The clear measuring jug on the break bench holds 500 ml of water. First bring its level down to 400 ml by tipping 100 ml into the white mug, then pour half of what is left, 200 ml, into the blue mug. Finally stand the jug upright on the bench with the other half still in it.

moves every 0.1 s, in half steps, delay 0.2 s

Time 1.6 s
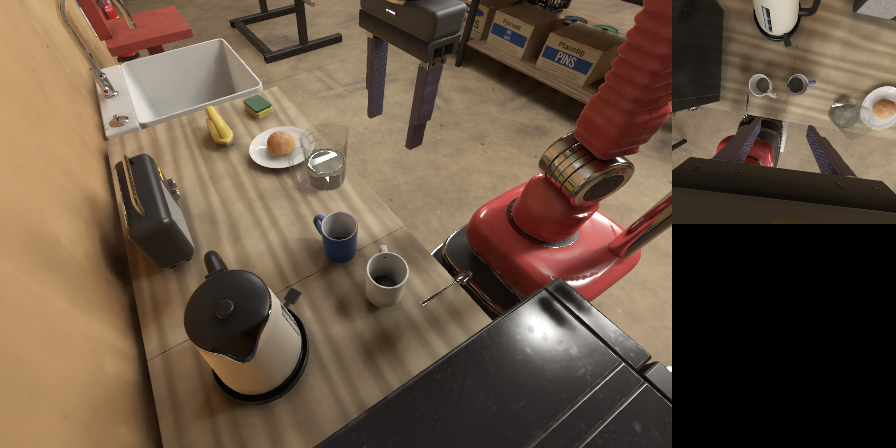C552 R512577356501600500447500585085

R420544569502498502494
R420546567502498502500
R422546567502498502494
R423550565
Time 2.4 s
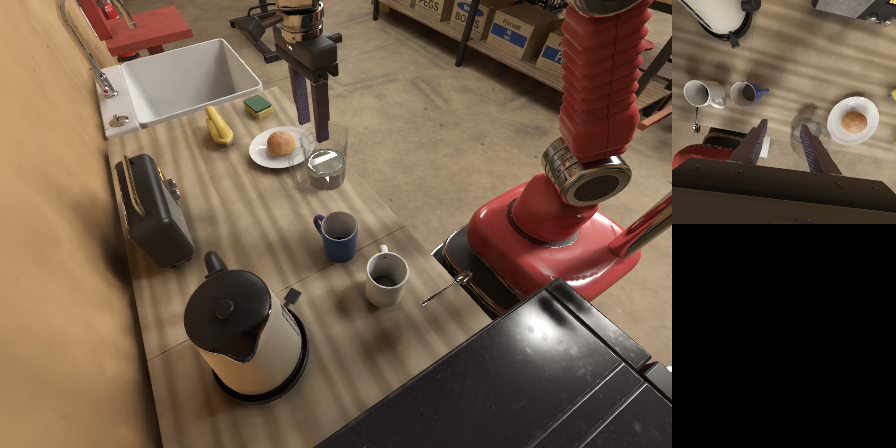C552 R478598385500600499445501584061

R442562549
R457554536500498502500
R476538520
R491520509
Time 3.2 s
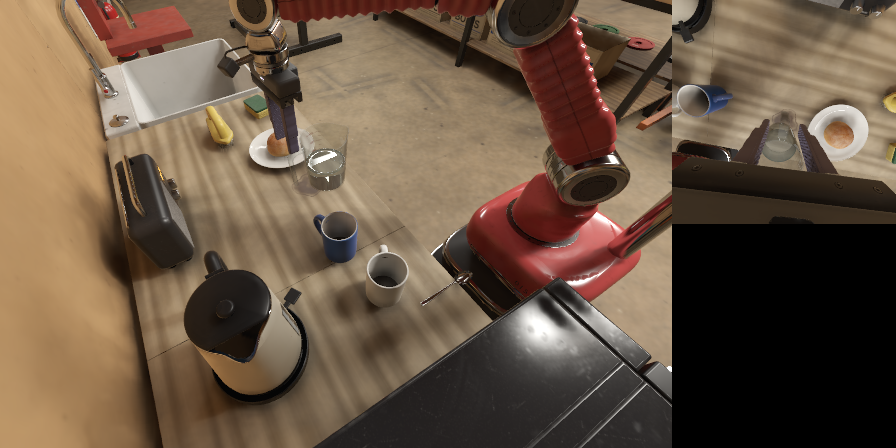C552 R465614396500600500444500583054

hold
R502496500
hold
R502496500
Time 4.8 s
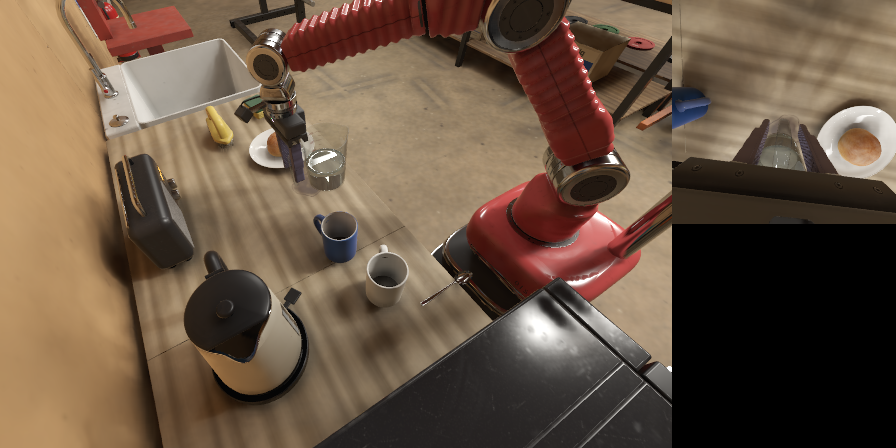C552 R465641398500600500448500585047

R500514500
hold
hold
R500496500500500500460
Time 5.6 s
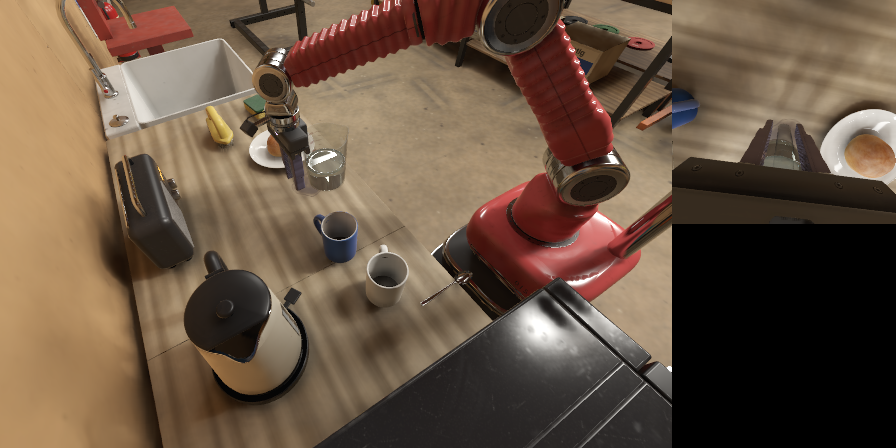C552 R465645397500600500448500585033

R502498502
hold
hold
hold
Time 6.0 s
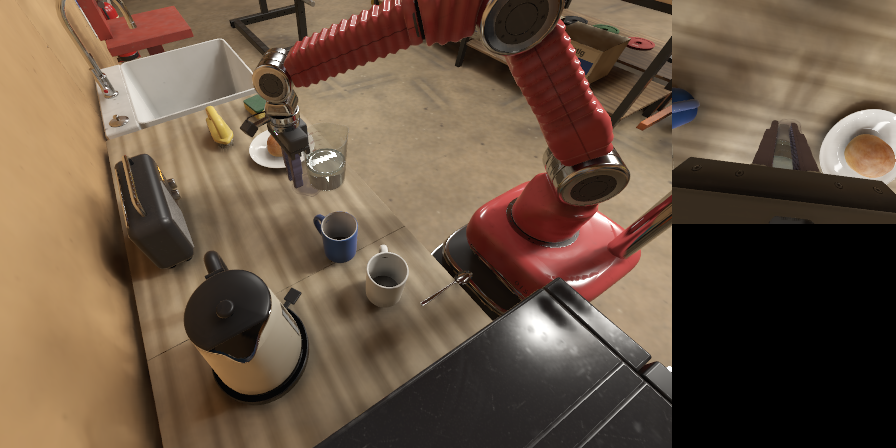C552 R465645398500600500448500585022

hold
R500498500
hold
hold
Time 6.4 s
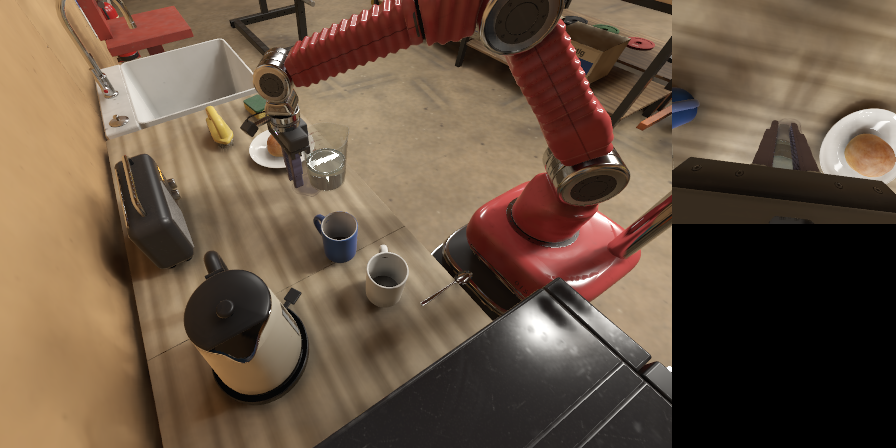C552 R465645398500600500448500585022

hold
R502490498
R502478496
R503460486500498500500
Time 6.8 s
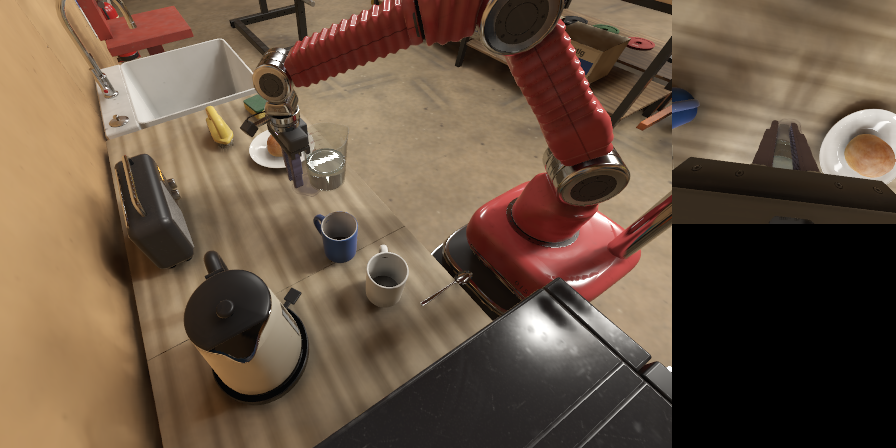C552 R465645397499600500448500585022

R506444473500494500500
R510428455500492502500
R513422443498490502500
R514422429496488504500
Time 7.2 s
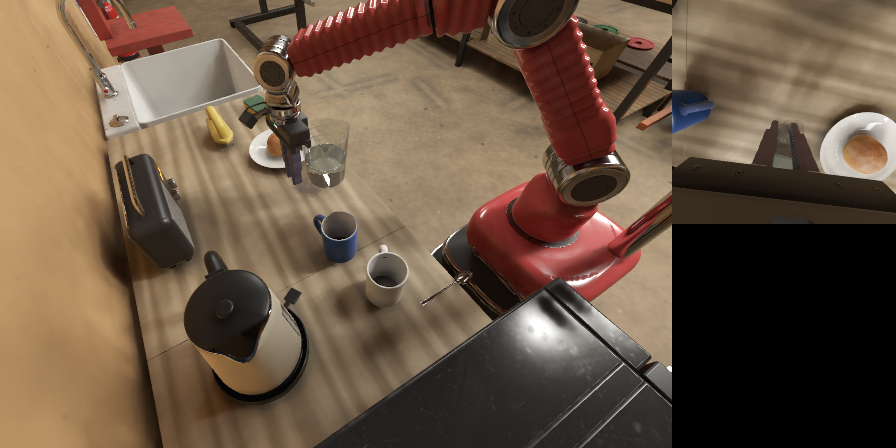C552 R466636392496600498445500583022

R515426422494486505500
R517430416494486505500
R516434412495486507500
R516440410495484507500
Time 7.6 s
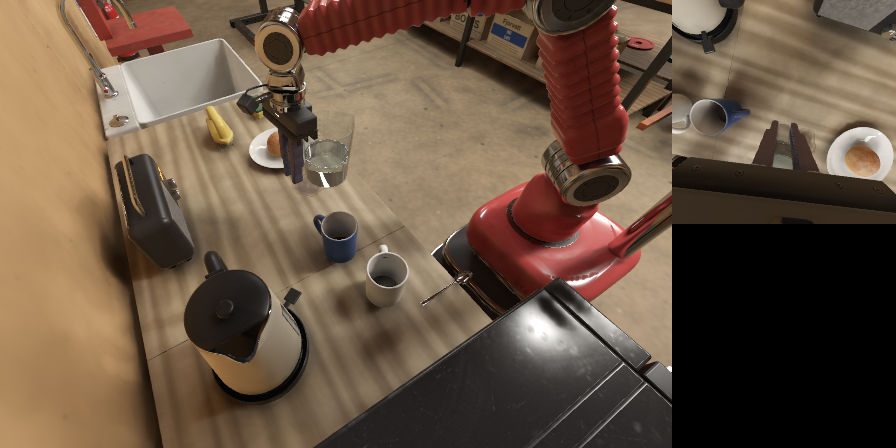C552 R469621375491599493437500578022

R518444408493484507500
R520450404493486507500
R521452402493486507500
R521458402491486507500
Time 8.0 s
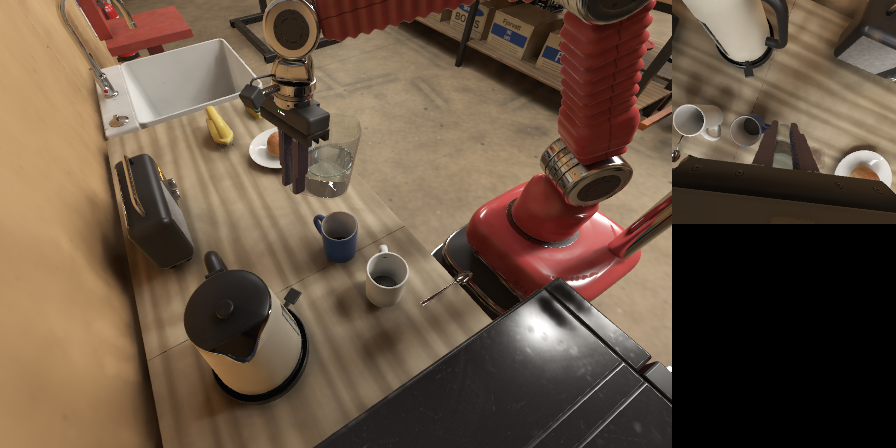C552 R472610355485598485429500571022

R521462400489484509500
R521468398491484509500
R523474398491486507500
R525480397489488507500
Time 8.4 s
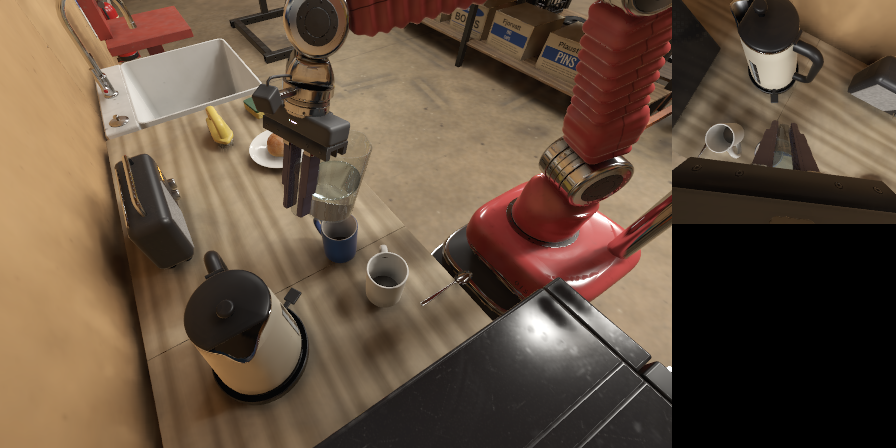C552 R477603333480595475422500562022

R527486397489488507500
R527496395490488505500
R527504397490488505500
R527512399492490505500
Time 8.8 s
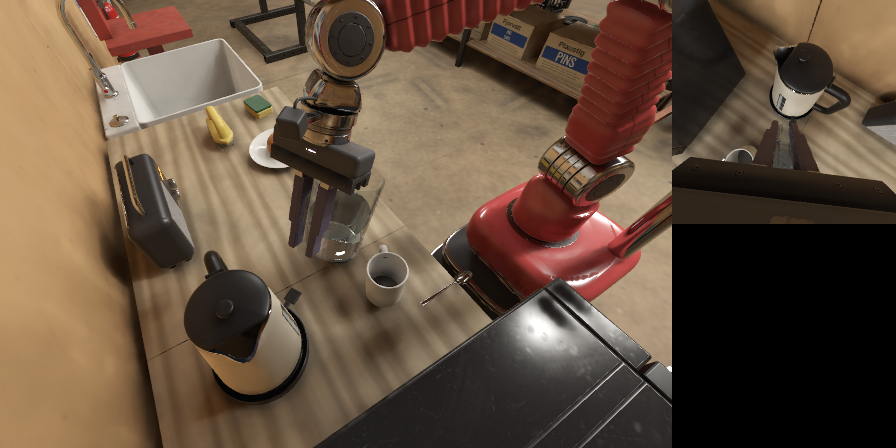C552 R482601310476590464417500555022

R528520403494492503500
R526530407496494500500
R525536416496494500500
R520534430
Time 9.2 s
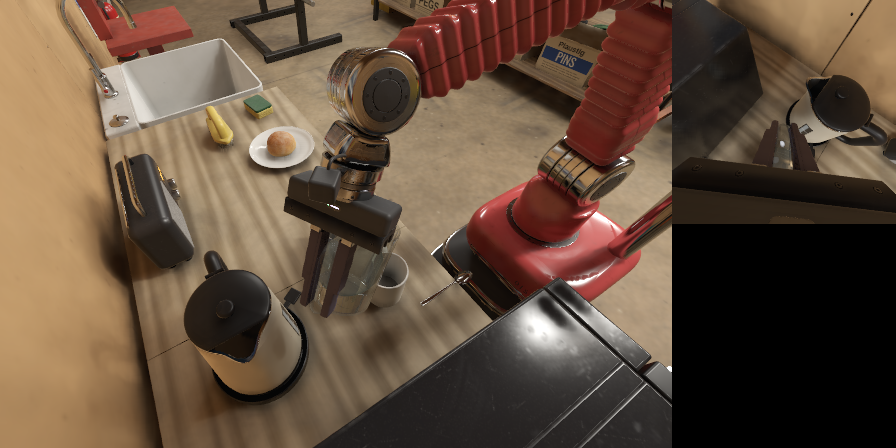C552 R488606289476587457413500550022

R516530448
R511522469502500500500
R507512485500500500500
R504502496
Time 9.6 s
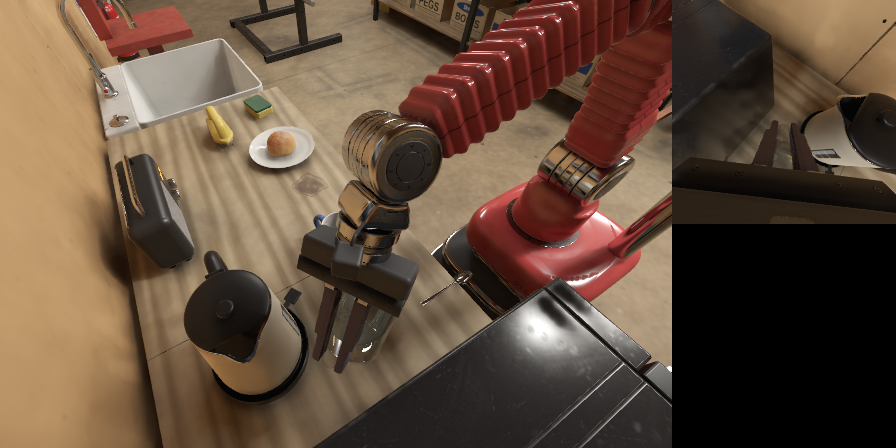C552 R491614277475586455413500549022

R502498502
hold
hold
hold
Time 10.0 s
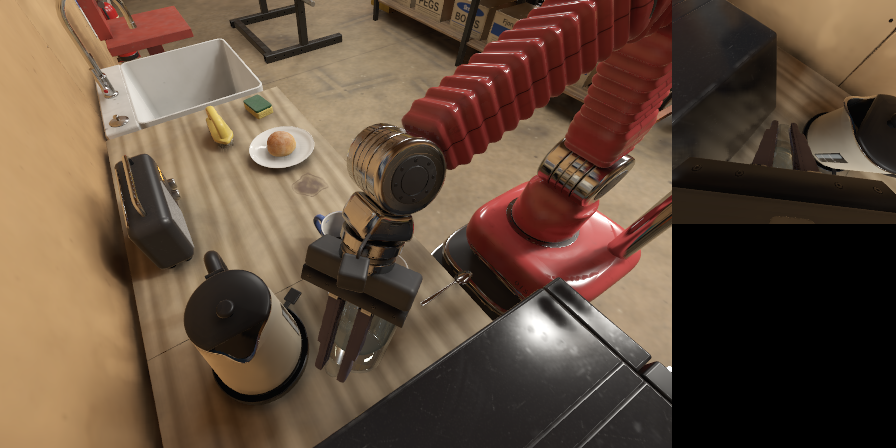C552 R491615276475585454412501548022

hold
R502496502504500500500
hold
R502494502
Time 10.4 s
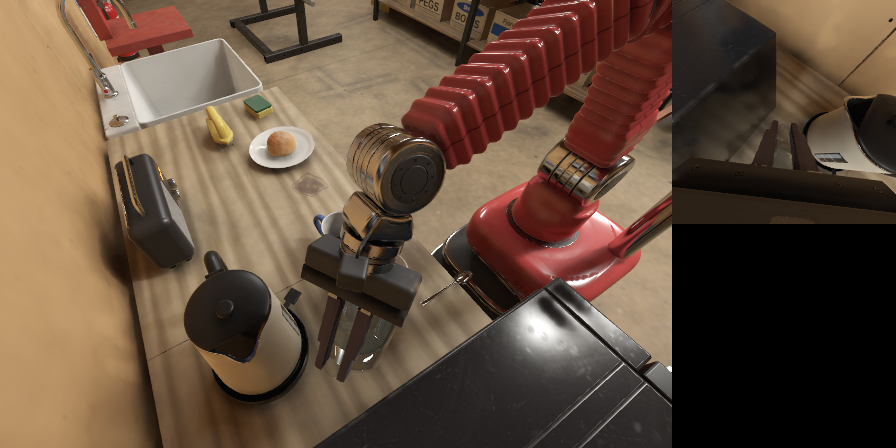C552 R491615276475585455412500548022

hold
hold
hold
R502496504500500500500
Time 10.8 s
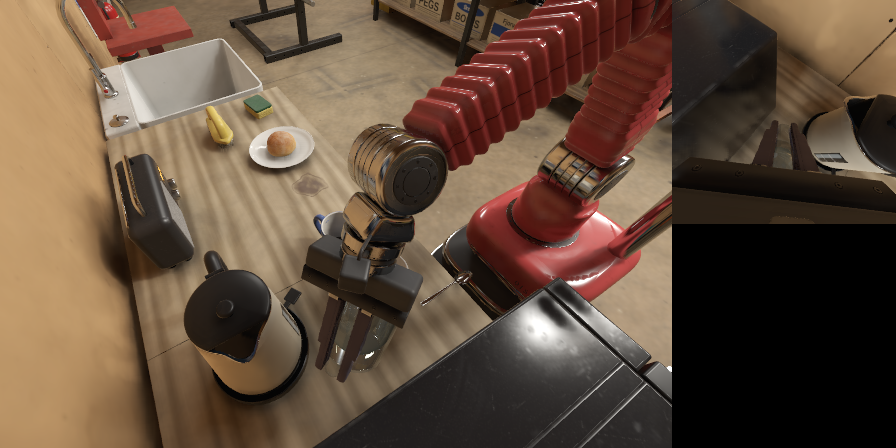C552 R491615276475586455412500548022

R503498506498500500500
R503498510492500503500
R503496514489500507500
R504494518487500509500
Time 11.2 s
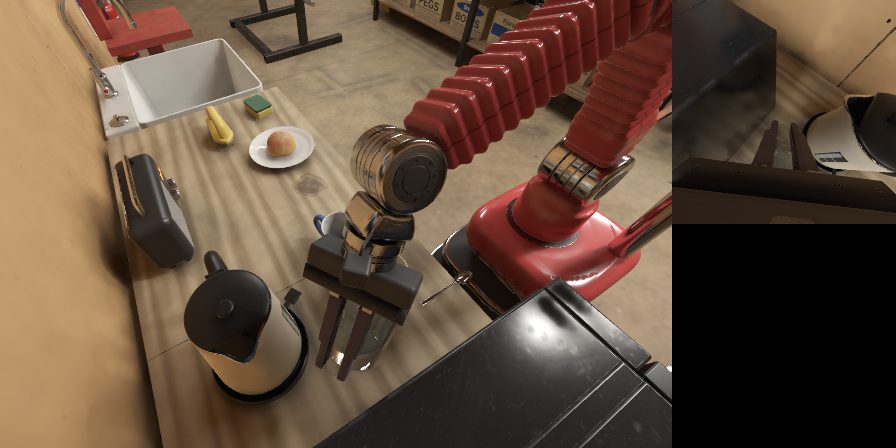C552 R491615277472582450412500548022

R506490518485500509500
R505484514485500507500
R505480512489500507500
R505478508490500505500
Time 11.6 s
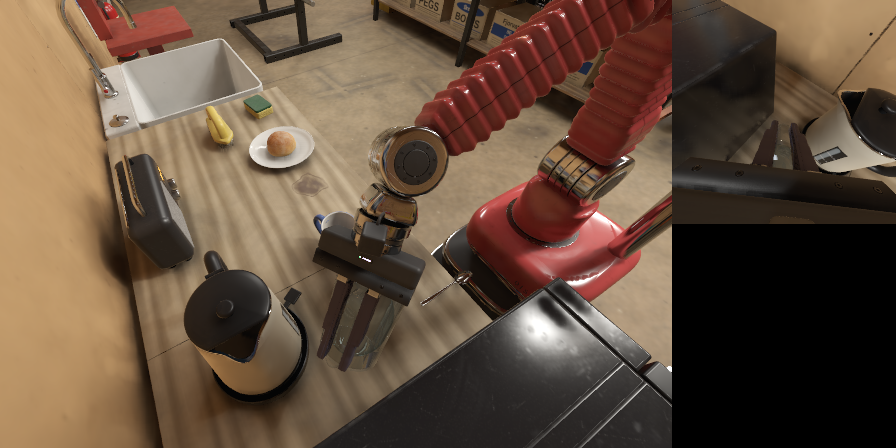C552 R492614279467573440413500549022

R505480508492500505500
R505482508494500505500
R505486508494500503500
R505486506494500503500
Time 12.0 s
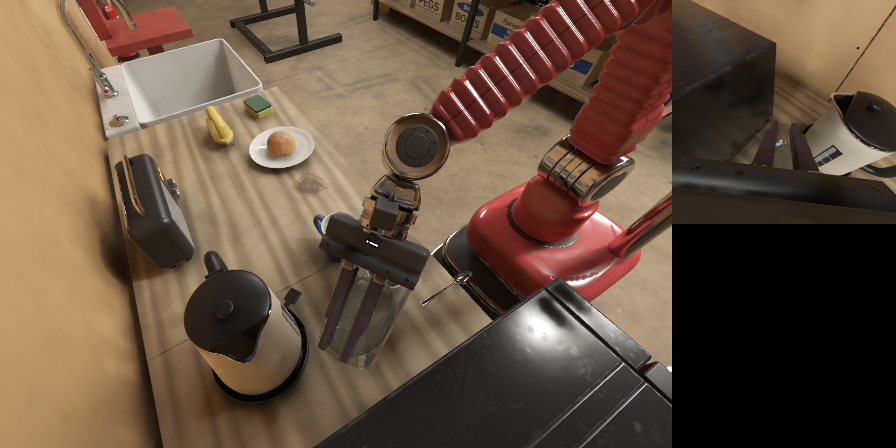C552 R492611280463567435413499549022

R505486506496500502500
R505486506496500502500
R503488506496500502500
R503490506496500502500
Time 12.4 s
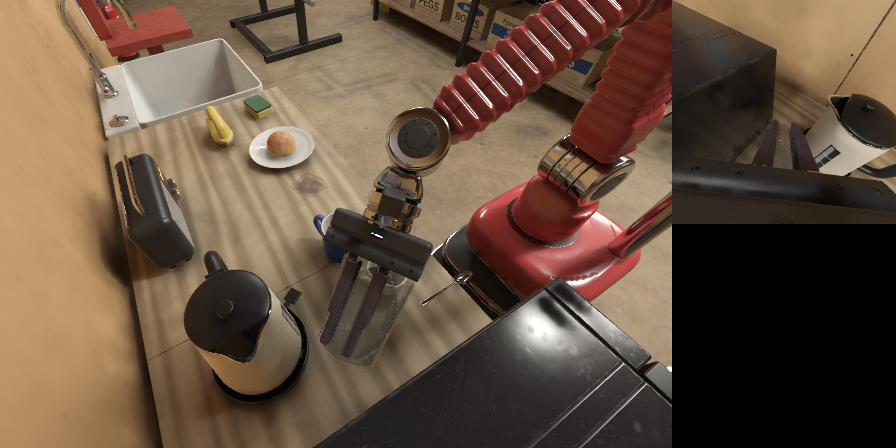C552 R493608281462562432413500549022

R503488506496500502500
R505488506496500502500
R505488506496500502500
R505488506496500502500
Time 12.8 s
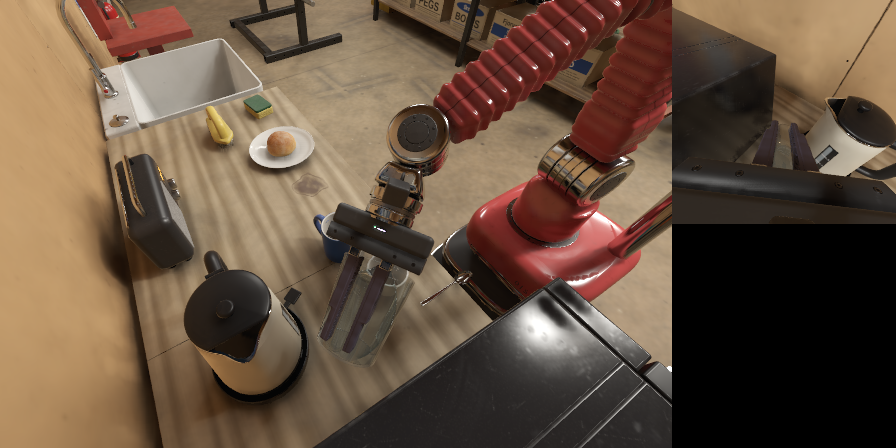C552 R493607282460558429413500549022

R505488506496500502500
R504490504496500500500
R502492504496500500500
R502494504
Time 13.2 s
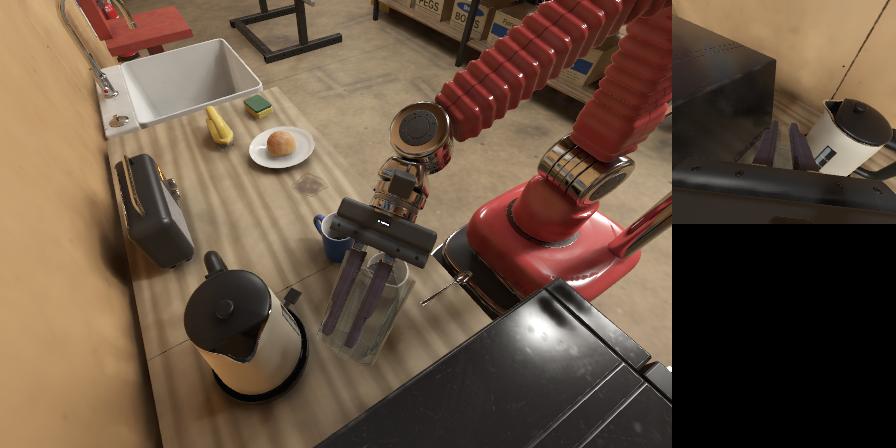C552 R494605283459554427413500549022

hold
hold
hold
hold
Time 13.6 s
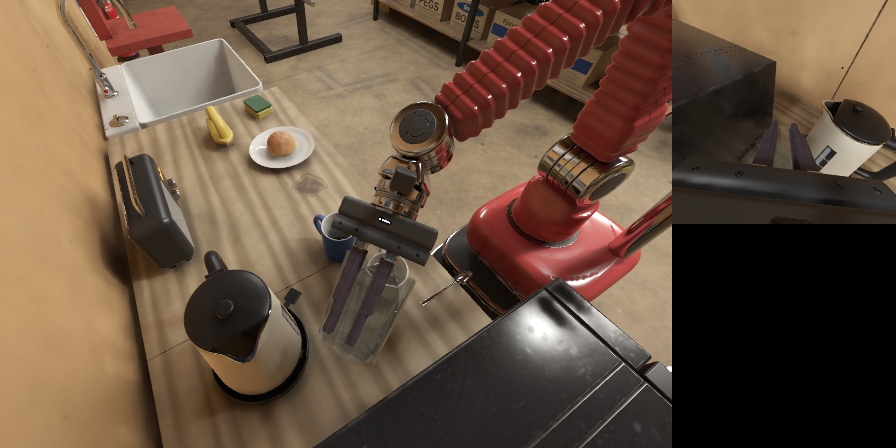C552 R494605283459553426413500549022

hold
hold
hold
hold
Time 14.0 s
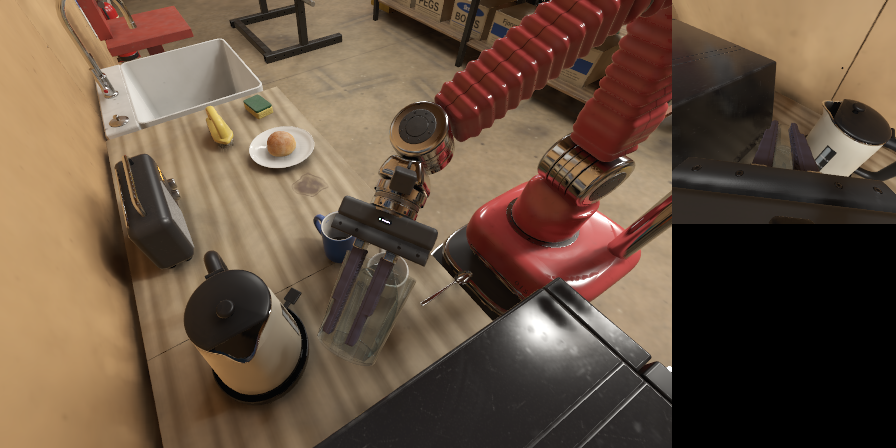C552 R494605283459553426413500549022

hold
hold
hold
hold
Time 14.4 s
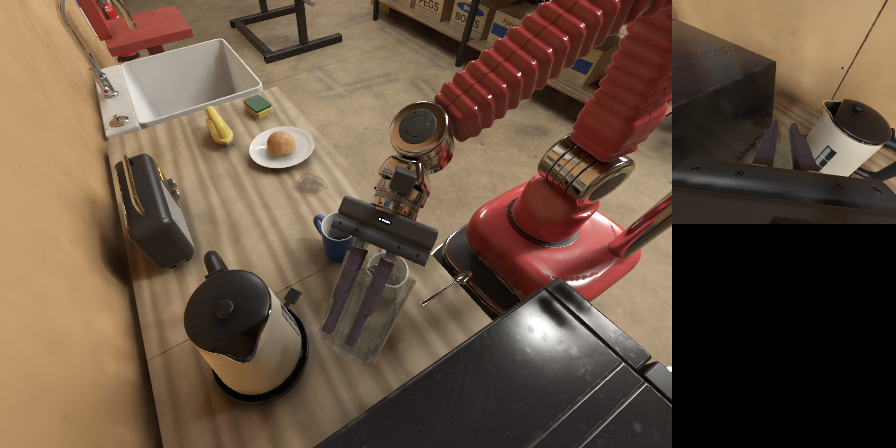C552 R494605283459553426413500549022

hold
R500500500504500500500
R498504496508500497500
R497508492511500493500
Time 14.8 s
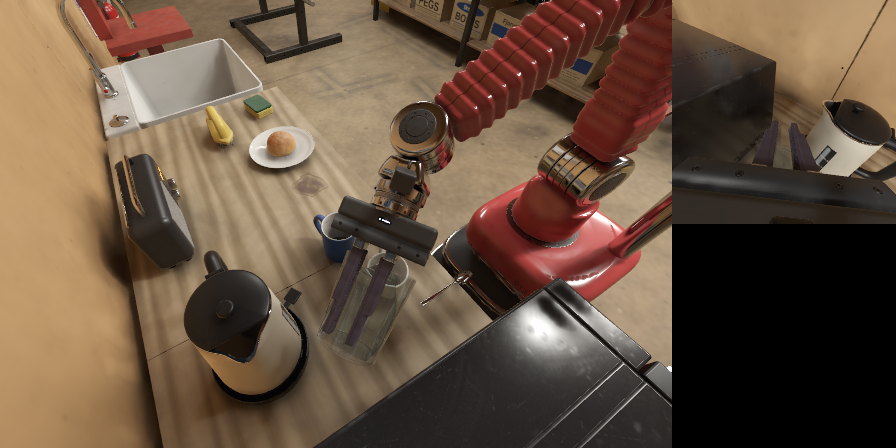C552 R494605283459554427413500549022

R495510486515500491500
R492508483517500490500
R490504481519500488500
R490498481519500488500
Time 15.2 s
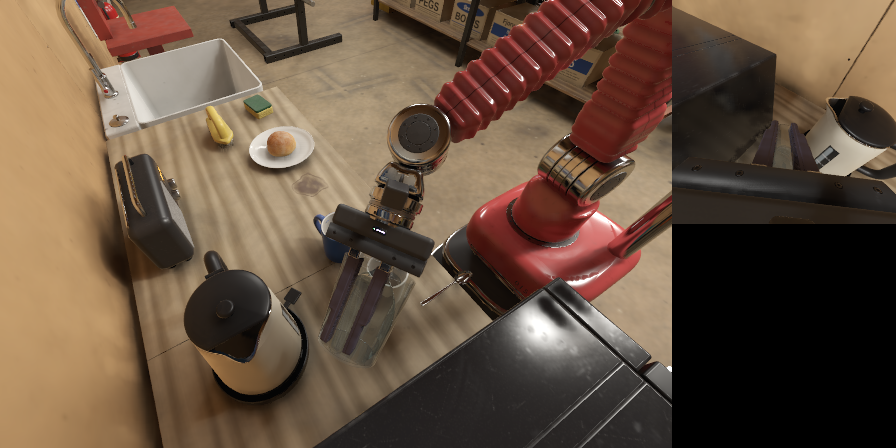C552 R493608280462564433413500549022

R487490487517504490500
R488480519512514495500
R487468553506526497500
R482464574500534500500
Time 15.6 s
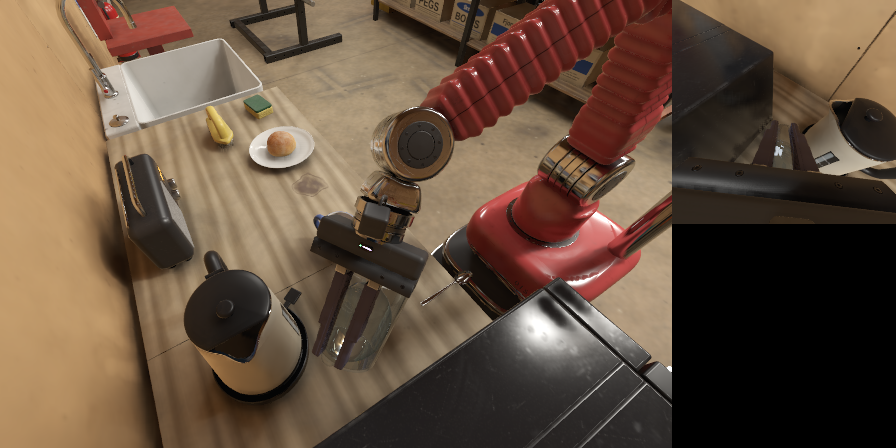C552 R490607279464574443415500553022

R477472578500536500500
R471476581500536502500
R467480581500536500500
R463482580500538500500
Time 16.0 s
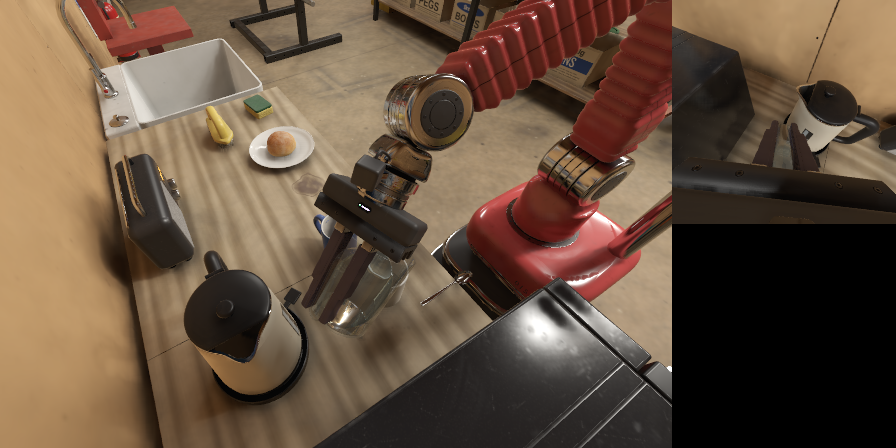C552 R485602295450573453431499572022

R459486580500538500500
R457488580500536500500
R455490580500536500500
R453490580502538500500
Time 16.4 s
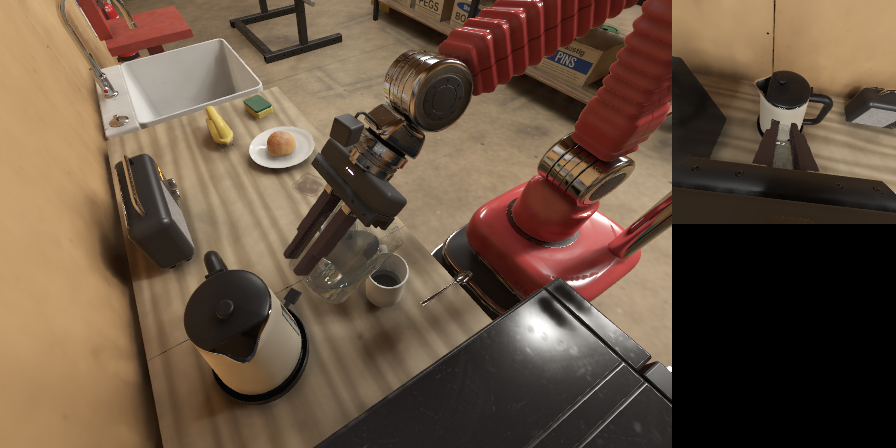C552 R476599312439572467453500588022

R451492579502538498500
R451494579502538496500
R453496578502538496500
R455498580502538496500
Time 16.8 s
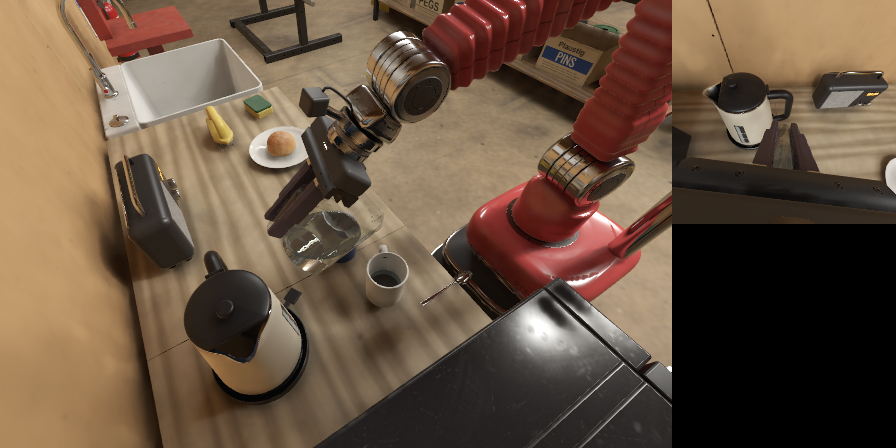C552 R465598329432572485478499598022

R457502580499536494500
R459506580499536494500
R463508582499538492500
R467512581499538492500
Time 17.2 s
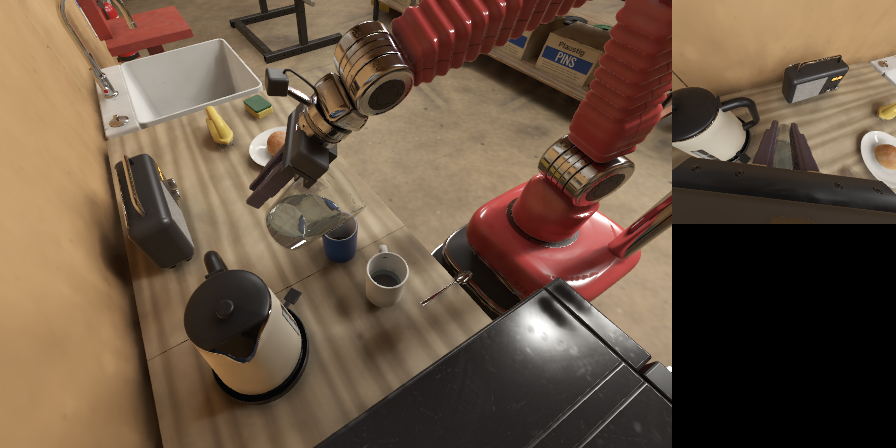C552 R455599346433574504505500600022

R471518583499536490500
R477528580499534490500
R483532578497532490500
R488534567497528492500
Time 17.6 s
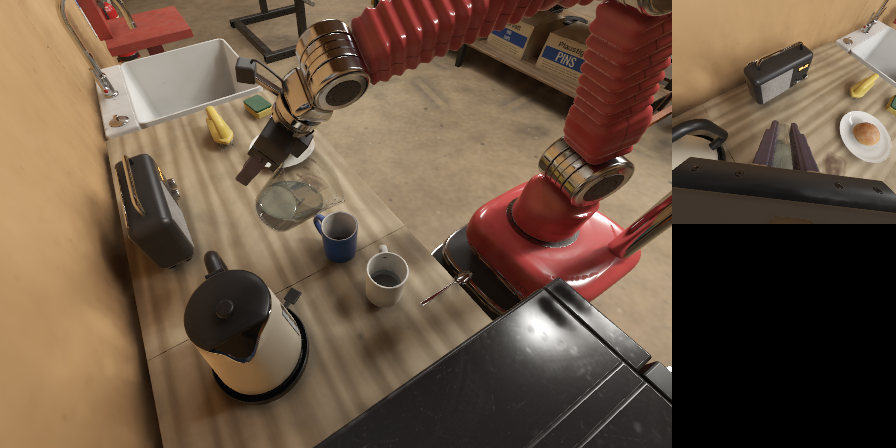C552 R449604363441578520531499595022

R495532555497522492500
R499524536497514494500
R504514522500508496500
R505504508500504498500
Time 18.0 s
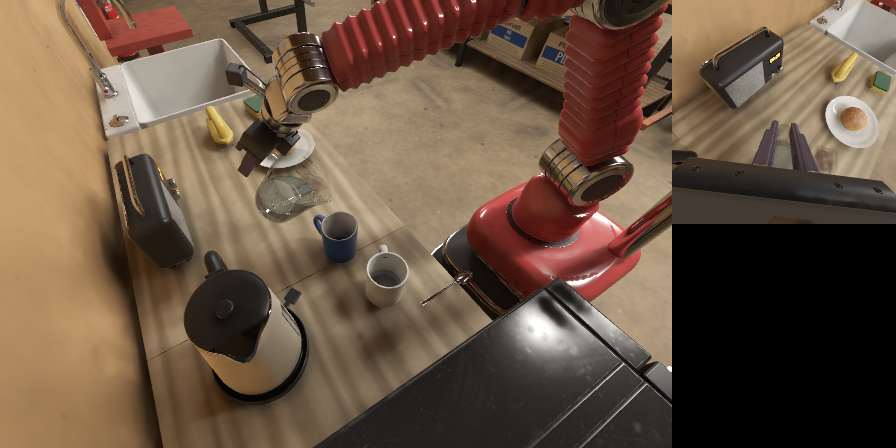C552 R446611375448580528547499589022

hold
hold
R502494500498500498500
hold
